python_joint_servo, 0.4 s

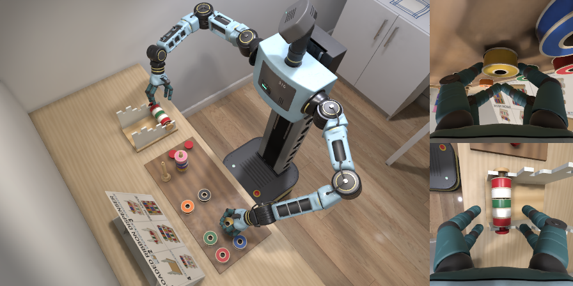R joints 66 86 -73 102 103 -65 9, 471 -376 152, 24 33 -91, 97 0 26, 66, tips 19 -41 131, 19 41 131, -19 41 131, -19 -42 131. L joints 82 64 -113 92 -73 23 59, 559 270 48, 47 -44 -77, 68 73 0, 48, tips 19 31 130, 19 -34 131, -19 -6 124, -19 6 124. Torso joints 692. Base. Camera 860 524 1333, -33 -40 -86, -81 59 4
right.servo_j([1.149, 1.495, -1.268, 1.782, 1.795, -1.134, 0.163])
right.gripper.move(0.066)
right.move_thumb(0.019, -0.041, 0.131)
right.move_index(0.019, 0.041, 0.131)
right.move_middle(-0.019, 0.041, 0.131)
right.move_ring(-0.019, -0.042, 0.131)
left.servo_j([1.437, 1.121, -1.968, 1.602, -1.266, 0.398, 1.026])
left.gripper.move(0.048)
left.move_thumb(0.019, 0.031, 0.130)
left.move_index(0.019, -0.034, 0.131)
left.move_middle(-0.019, -0.006, 0.124)
left.move_ring(-0.019, 0.006, 0.124)
torso.move(0.692)
base.move(0.000, 0.000, 0.000)

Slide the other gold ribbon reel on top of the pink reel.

right.servo_j([1.149, 1.494, -1.268, 1.781, 1.795, -1.134, 0.163])
right.gripper.move(0.067)
right.move_middle(-0.019, 0.042, 0.131)
left.servo_j([1.610, 1.073, -1.973, 1.750, -1.435, 0.520, 1.296])
left.gripper.move(0.035)
left.move_thumb(0.019, 0.024, 0.130)
left.move_index(0.019, -0.021, 0.129)
left.move_middle(-0.019, -0.021, 0.129)
left.move_ring(-0.019, 0.021, 0.130)
